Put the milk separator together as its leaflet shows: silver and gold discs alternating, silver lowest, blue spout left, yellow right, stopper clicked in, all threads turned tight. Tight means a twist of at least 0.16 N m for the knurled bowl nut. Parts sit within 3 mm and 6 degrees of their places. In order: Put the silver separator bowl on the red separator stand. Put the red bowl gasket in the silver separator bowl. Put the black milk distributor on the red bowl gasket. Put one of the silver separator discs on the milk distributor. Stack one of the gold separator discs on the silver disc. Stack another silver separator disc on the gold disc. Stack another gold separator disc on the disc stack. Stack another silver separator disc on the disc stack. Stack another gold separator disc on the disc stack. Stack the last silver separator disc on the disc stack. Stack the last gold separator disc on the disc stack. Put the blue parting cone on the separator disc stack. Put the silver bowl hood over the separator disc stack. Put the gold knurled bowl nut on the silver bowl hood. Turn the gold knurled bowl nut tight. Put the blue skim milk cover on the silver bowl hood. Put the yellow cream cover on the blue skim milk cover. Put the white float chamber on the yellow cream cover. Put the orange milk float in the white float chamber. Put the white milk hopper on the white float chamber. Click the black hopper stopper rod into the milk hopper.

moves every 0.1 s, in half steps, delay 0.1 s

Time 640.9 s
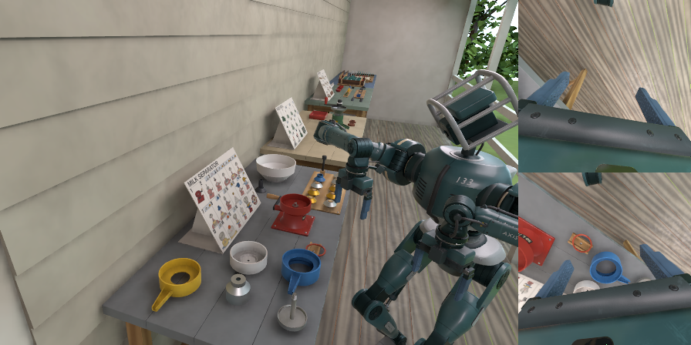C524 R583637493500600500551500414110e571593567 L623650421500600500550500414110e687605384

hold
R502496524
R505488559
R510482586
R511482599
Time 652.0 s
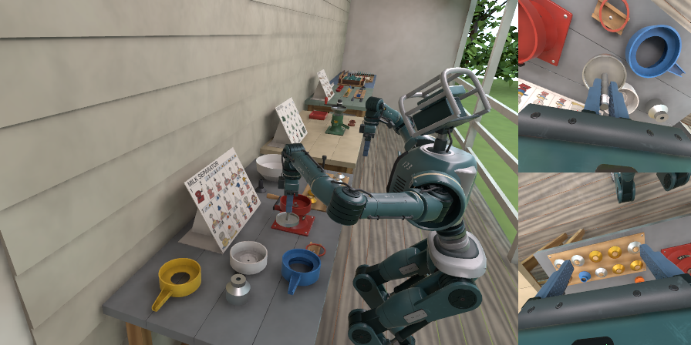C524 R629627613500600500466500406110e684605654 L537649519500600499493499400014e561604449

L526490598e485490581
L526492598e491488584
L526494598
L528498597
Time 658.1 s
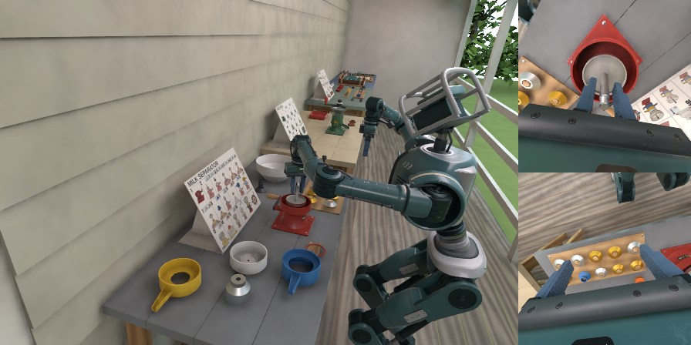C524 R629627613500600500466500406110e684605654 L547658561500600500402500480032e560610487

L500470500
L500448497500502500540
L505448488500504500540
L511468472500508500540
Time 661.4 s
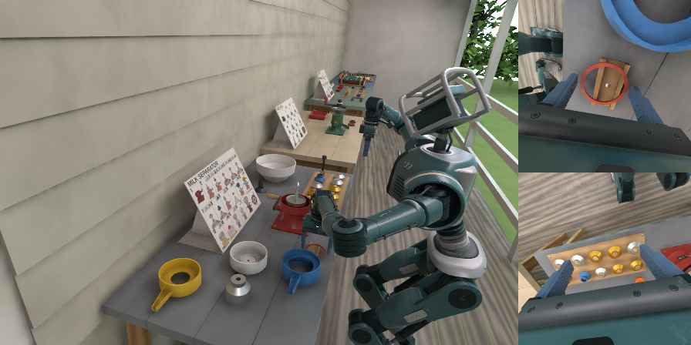C524 R629627613500600500466500406110e684605654 L563691509499600500405500532075e566626435

hold
hold
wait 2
L500472500
L498442504
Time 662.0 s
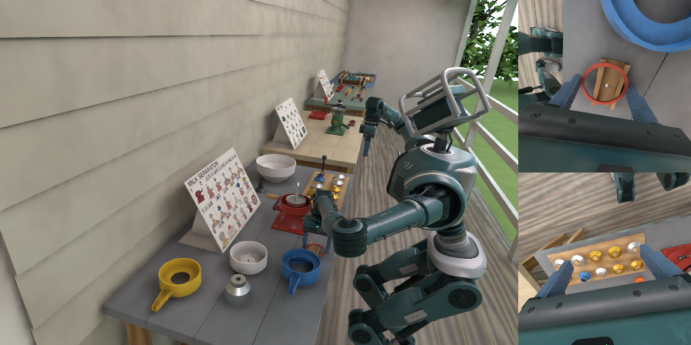C524 R629627613500600500466500406110e684605654 L563689509500600500405500532075e566625435

L494422518
L492418533
L486420549e476460549
L483424560
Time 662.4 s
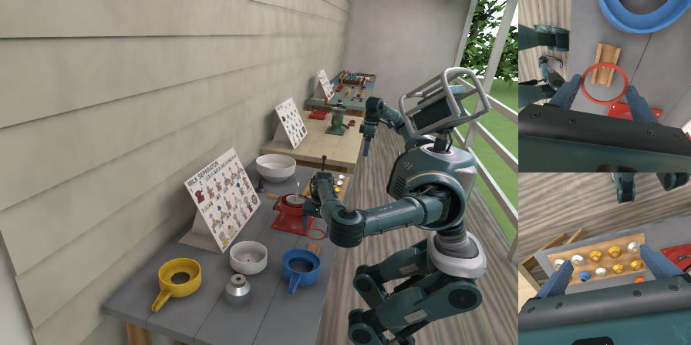C524 R629627613500600500466500406110e684605654 L561672516499600500405500532075e563617441

L481428564
L479430565
L481430567
L482432568
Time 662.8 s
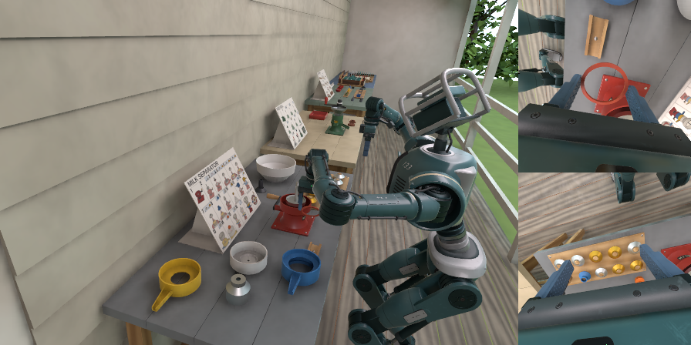C524 R629627613500600500466500406110e684605654 L556656531500600500405500532075e559610456

L479440571
L476446576
L474458583e505468585
L474472586
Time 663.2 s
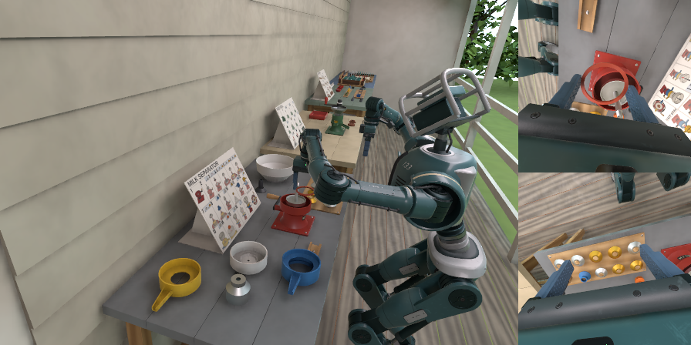C524 R629627613500600500466500406110e684605654 L551644547500600499405500532075e559603474

L477488580
L481500567
L487504537
hold
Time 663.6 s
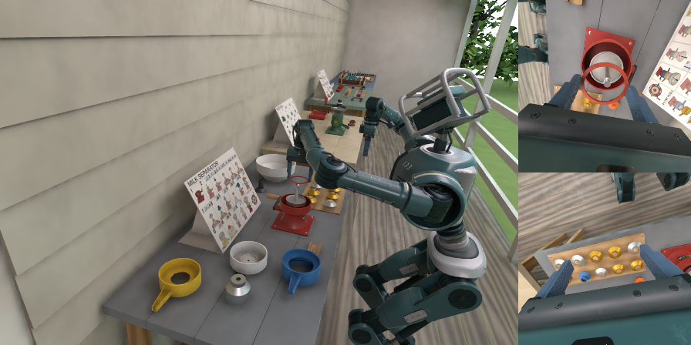C524 R629627613500600500466500406110e684605654 L547643561500600499405500532075e561602489

hold
hold
L498520501
L496542501
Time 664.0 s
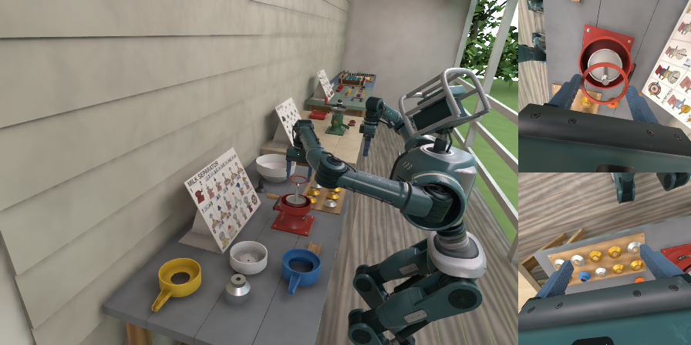C524 R629627613500600500466500406110e684605654 L547644561499600500405499532075e561603489

L494558500
L497562500
L500564500e496524493
L500560500e496526495
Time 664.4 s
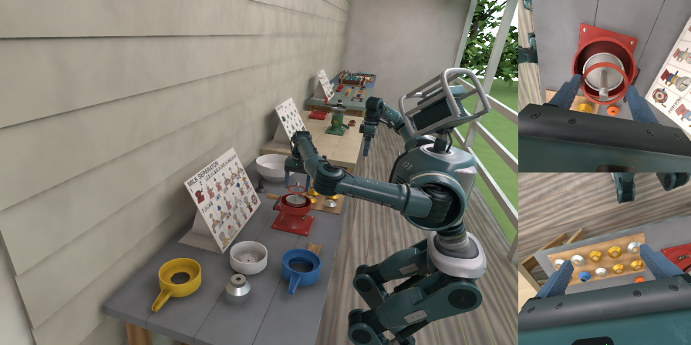C524 R629627613500600500466500406110e684605654 L547659561499600500405499532075e560609488

L500544500e497524497
L501530502e500512500
Re497504500 L500516500e500506500
hold
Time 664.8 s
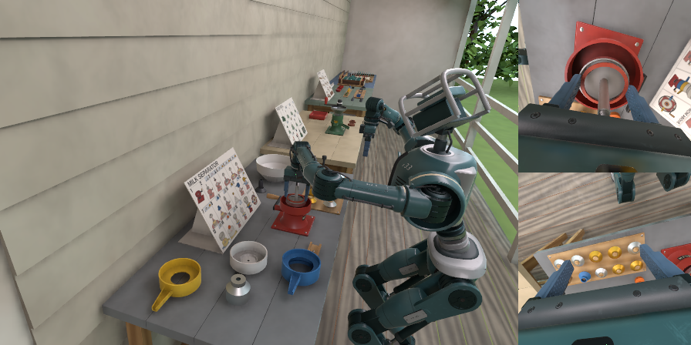C524 R629628613500600500466500406110e684606654 L547665561499600500405500532075e559613487

hold
hold
L500500500500500500510
hold
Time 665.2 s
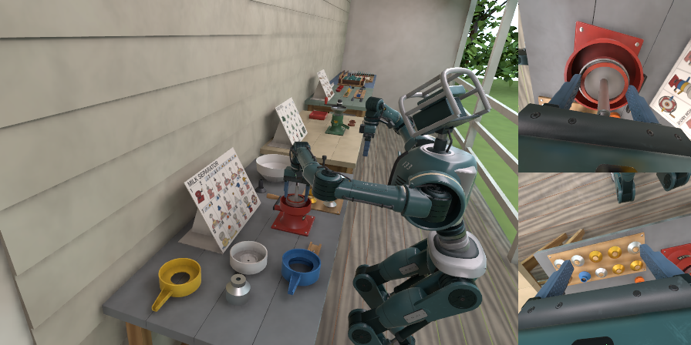C524 R629627613500600500466500406110e684605654 L547665561499600500405499532077e559613487

hold
hold
R497500500500502500460 L500496500
R486506502499512498460 L500470500
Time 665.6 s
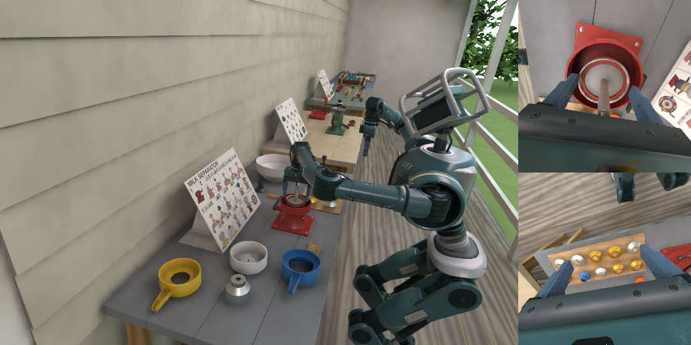C524 R629627613500600500466500406108e684605654 L547664561499600500405499532085e559612487

R473512505495524497460 L502442496
R464516507493532495460 L507436481
R461516507493534495460 L515444459
R460516505495536497465 L521466432
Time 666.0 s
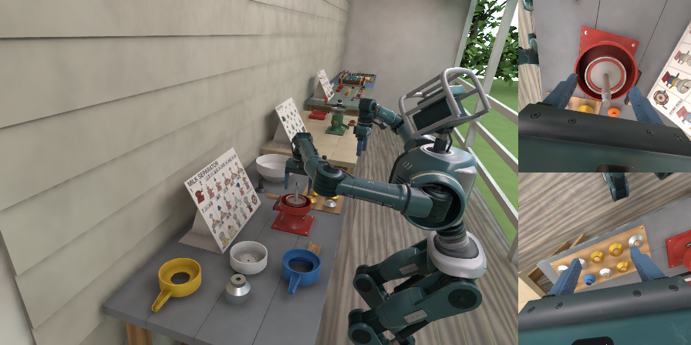C524 R622630614503600495446497416072e679605654 L548652557499600500405499532085e559607483

R461516504495536497500 L528484413e493490411
R463516506493536495500 L533494403
R463514506493534495500 L533498400
R461514507493534495500 L532500402
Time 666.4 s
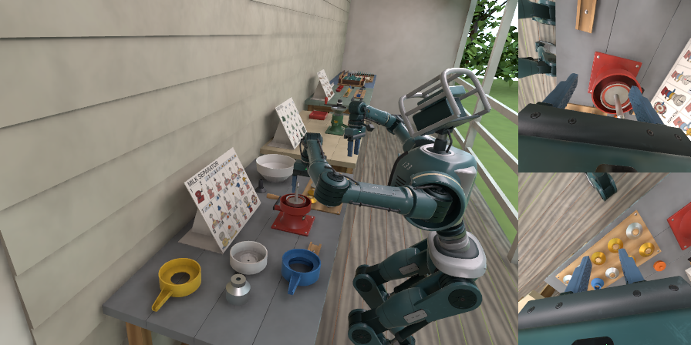C524 R613634616504599489425496434046e674605654 L555650537499600501405499532085e558606462

R461514507495536497500e480494498 L532498402
R463516506495536497500e483494499 L534498402
R461516504495534497500e480496498 L534498402500500497500
R460516505493534495500 L533498400
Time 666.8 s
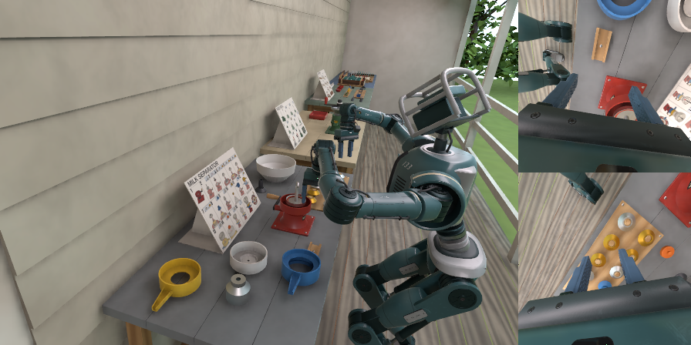C524 R605637617504599483410496457046e670604654 L562649515499600501405499532085e563607441

R461514507493536495500 L532500402
R461514507493536498500 L532500402
R460516505493536498500 L533498400
R457518505493536498500 L533498400
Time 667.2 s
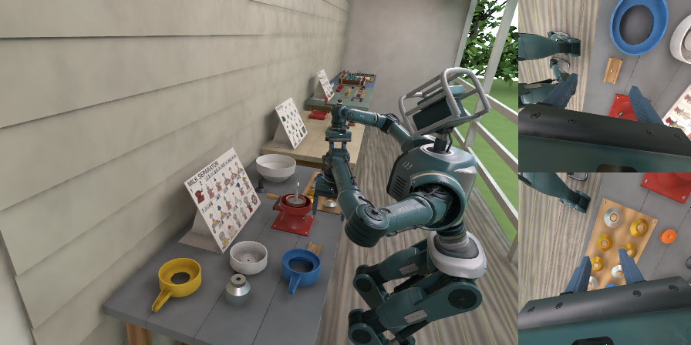C524 R595641618501597476401498486046e665604654 L570648491499600501405499532085e576610420

R456516507494534500500 L533498403
R457516508494534500500 L530498409
R457516508493536501500 L526498420
R456516507493536504500 L515498453
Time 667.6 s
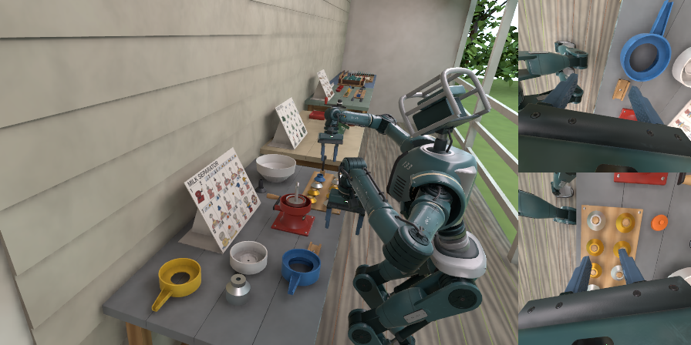C524 R586644620496596472401498510046e661605653 L576648474500600501405499532085e595613404

R456516507494536505500 L505500485
R457516508494536505500
R457516508494534505500e490498498
R457514508494534505500
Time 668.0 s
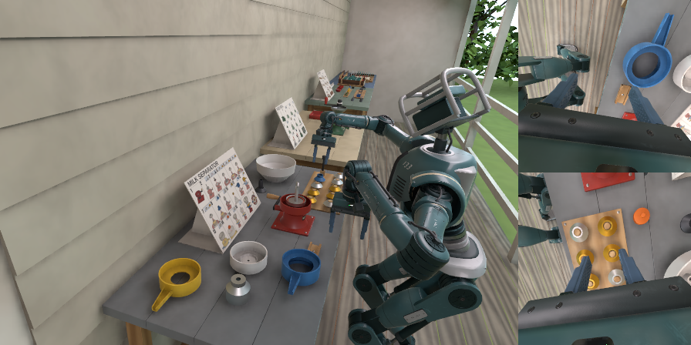C524 R577648621485594470407497536046e658606653 L577648472500600501405500532085e597613402

R457514508494536505500 L500500500
R458516510494536505500
R458514510494536505500
R460514508494536505500
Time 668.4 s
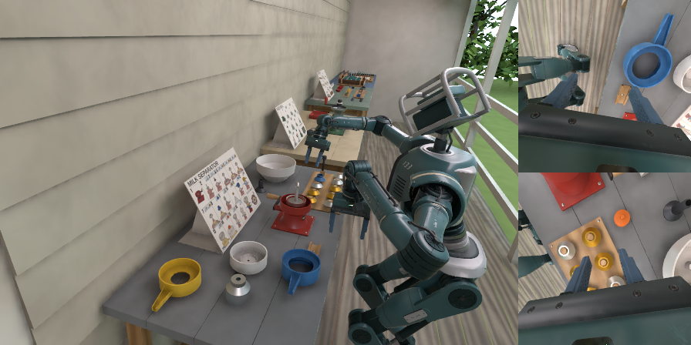C524 R567651623474592471421496561046e656607652 L577648472500600501405500532085e597613402

R460516508494534505500
R458516510494534505500
R455514509494536505500
R457514511495536507500
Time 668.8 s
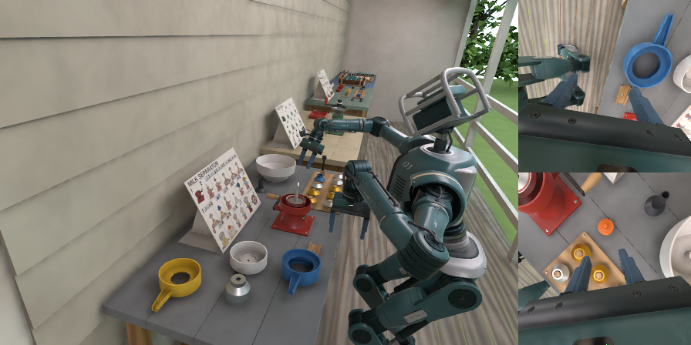C524 R558655625463590475440497580046e652608651 L577648472500600501405500532085e597613402

R457514511495536507500
R457516511495536507500
R455516512495534507500e481498493
R455516512498534507500e479494491
